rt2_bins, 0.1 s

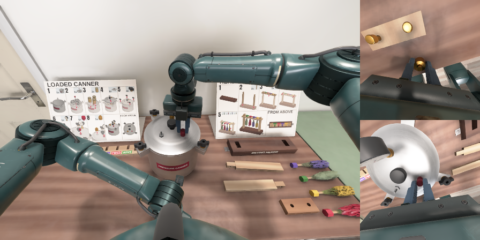R 469 -34 220, 2 -1 -100, -19 -98 1, 16. L 242 16 24, 0 0 -100, -57 -82 0, 29. Base. Camera 113 -5 569, 76 -4 -65, -6 -100 0

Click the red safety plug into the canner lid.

0 128 128 128 128 128 128 255 128 128 128 128 128 128 253 128 128 128
